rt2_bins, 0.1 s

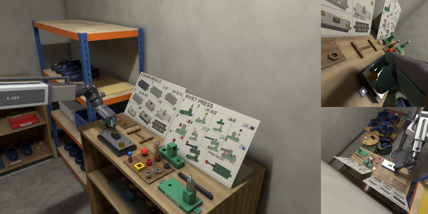R 671 70 58, 1 0 -100, 46 -89 1, 19, tips 14 32 121, 26 64 123, 5 68 123, -8 29 64, -16 31 56. Base. Camera 252 -1070 704, 50 76 -40, 84 -55 1

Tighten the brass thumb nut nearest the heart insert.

0 128 128 128 128 128 127 246 128 128 128 128 128 128 128 128 128 128 128 128 128 128 128 128 128 128
